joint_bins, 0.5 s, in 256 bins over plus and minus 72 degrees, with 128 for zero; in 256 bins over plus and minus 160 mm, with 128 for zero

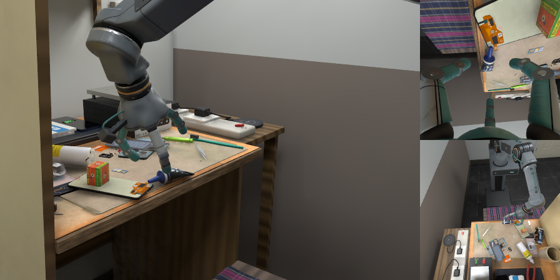R joints -14 68 55 -50 73 38, 720 49 70, 7 -43 -90, 86 -43 27, 101, tips 0 -47 146, 41 24 147, -71 41 147. Torso joints 517. Camera 166 614 341, 57 -76 -29, -79 -61 3

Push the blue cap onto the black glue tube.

128 126 129 128 130 126 173 128 127 128 128 128 128 135 124 128 128
